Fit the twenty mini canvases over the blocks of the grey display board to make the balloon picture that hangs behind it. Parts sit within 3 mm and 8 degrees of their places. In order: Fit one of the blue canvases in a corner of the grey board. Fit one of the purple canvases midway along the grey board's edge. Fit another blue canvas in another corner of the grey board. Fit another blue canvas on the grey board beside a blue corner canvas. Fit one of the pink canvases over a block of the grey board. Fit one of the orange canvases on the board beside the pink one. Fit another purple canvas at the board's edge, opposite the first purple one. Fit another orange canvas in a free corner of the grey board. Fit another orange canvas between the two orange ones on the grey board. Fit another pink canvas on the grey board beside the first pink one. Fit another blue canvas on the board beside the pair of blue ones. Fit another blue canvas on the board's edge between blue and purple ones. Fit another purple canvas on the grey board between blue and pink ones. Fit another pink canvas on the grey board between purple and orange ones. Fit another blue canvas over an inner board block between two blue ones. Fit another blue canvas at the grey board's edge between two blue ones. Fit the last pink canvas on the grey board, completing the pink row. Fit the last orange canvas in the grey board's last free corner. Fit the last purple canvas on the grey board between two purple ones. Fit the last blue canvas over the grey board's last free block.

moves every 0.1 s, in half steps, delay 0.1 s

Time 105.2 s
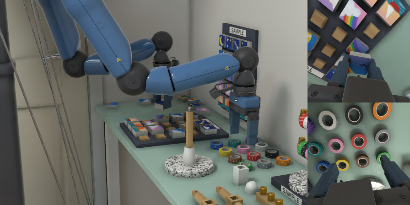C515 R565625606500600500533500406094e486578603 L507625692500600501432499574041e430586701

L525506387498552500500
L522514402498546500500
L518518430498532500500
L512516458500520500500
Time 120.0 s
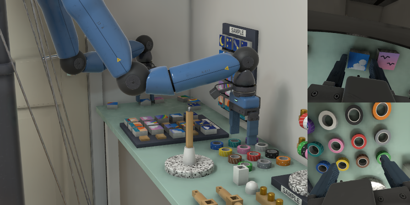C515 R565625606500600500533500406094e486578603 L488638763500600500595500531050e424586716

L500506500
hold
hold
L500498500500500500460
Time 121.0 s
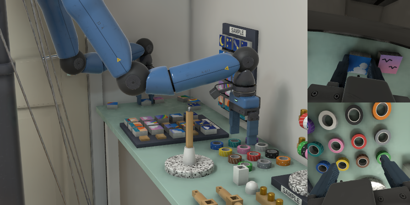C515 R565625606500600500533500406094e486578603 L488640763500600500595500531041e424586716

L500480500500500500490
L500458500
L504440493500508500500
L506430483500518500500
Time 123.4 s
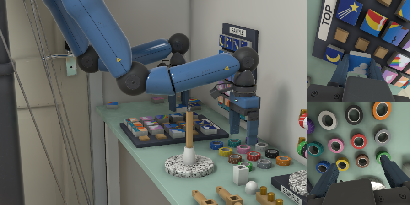C515 R565625606500600500533500406094e486578603 L521626687499600501411500454041e444581698

L505510485500518498500
hold
hold
hold
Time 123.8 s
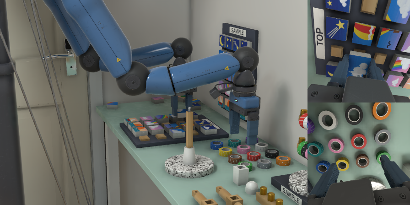C515 R565625606500600500533500406094e486578603 L523629682500600500405500470041e445580696

hold
L500512500
L500524502
L498526502
L500522502
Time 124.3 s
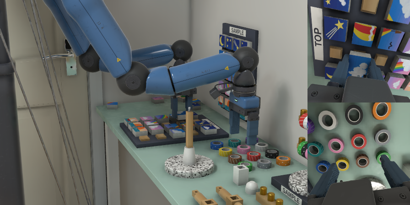C515 R565625606500600500533500406094e486578603 L523631683500600500405500470041e445580696

L500518500
L500516500
L498514500
L500510500
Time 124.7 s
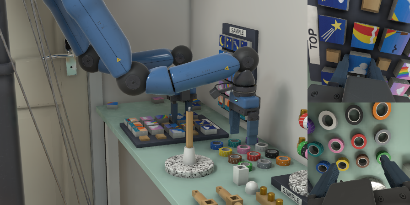C515 R565625606500600500533500406094e486578603 L523636683500600500405500470041e444580697

hold
hold
L500504500500500500500
hold
L500500500
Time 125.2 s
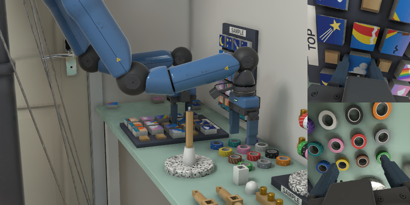C515 R565625606500600500533500406094e486578603 L523637683500600500405500470041e444580697

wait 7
L500500500500500500510
L500500500500500500505
hold
hold
hold
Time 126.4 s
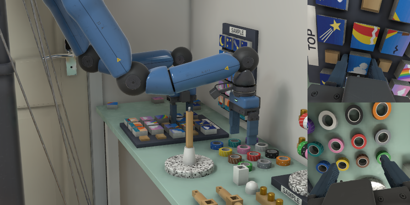C515 R565625606500600500533500406094e486578603 L523637683500600500405500470046e444581697

L500484500
L500460500
L502450509500494500500
L503452521500484500500
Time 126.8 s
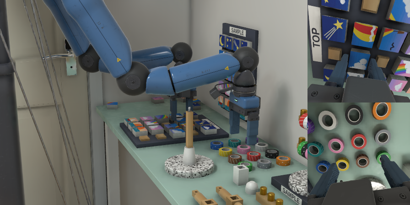C515 R565625606500600500533500406094e486578603 L523631683500600500405500469046e444580697

L511468543500466500500
L517486569500448500500
L523498589500432500500
L527500600500422500500
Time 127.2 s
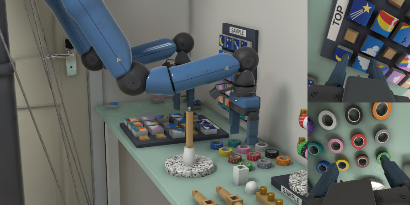C515 R565625606500600500533500406094e486578603 L526626695500600500419500442046e446580700

L528500605500420500500
L527500607500418500500
L527498607500418500500
L527498607500418500500
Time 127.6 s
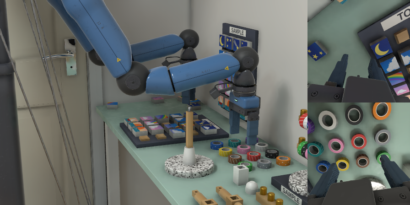C515 R565625606500600500533500406094e486578603 L532626718500600500468500405046e452577708

L527504600502422500500
L523512591502430500500
L517516569500446498500
L511516543500466498500
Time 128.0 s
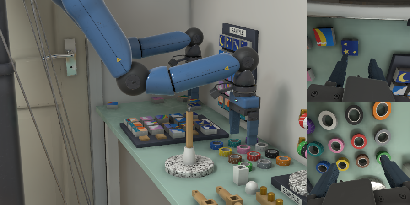C515 R565625606500600500533500406094e486578603 L537628739500600500523500403046e459571717

L505512522502482500500
hold
hold
L500498500
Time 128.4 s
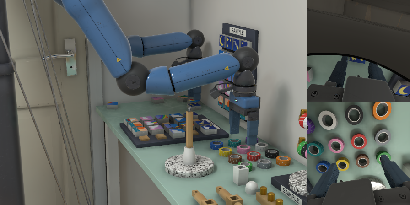C515 R565625606500600500533500406094e486578603 L538630743500600500535500406046e462568720

L500500500500500498504
L500510500
L500526500
L500536502
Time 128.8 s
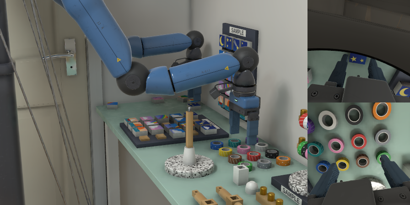C515 R565625606500600500533500406094e486578603 L538632743500600500535500406046e461569720

L500538500
L500532500
L500522500
L498510500
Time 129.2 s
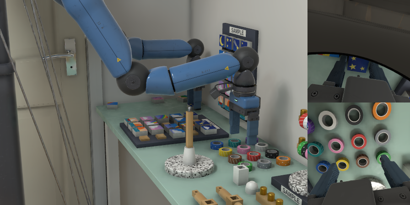C515 R565625606500600500533500406094e486578603 L538639744500600500535500406050e462568720

L498502500
hold
L500500500
L500500500500500500460
L500500500500500500460
L500498500500500500460
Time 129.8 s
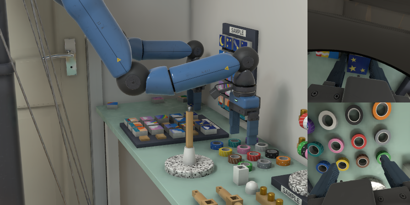C515 R565625606500600500533500406094e486578603 L538640744500600500535500406050e462568720

hold
L500498500500500500490
L500486500500500500490
L498464500500500500490
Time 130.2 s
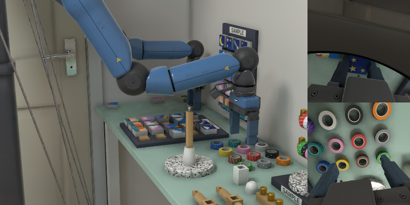C515 R565625606500600500533500406094e486578603 L538640744500600500535500406041e462568720

L497444493500506500500
L498430481500514502500
L499442461500532502500
L498470436500552500500
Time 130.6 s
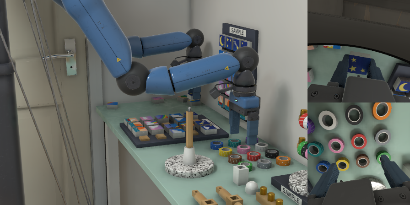C515 R565625607500600500533500406094e486578603 L538627741500600500527500404041e461569719

L496490417500566500500
L497496405500576502500
L496500401500582502500
L496500399500584500500
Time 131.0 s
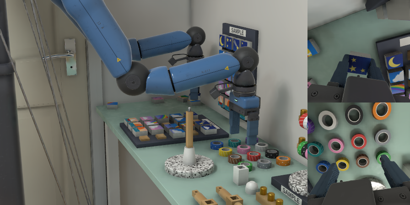C515 R565625606500600500533500406094e486578603 L538625722500600500475500403041e459572712

L494500398498584500500
L496500399498582500500
L497504405500578500500
L497512413500572500500
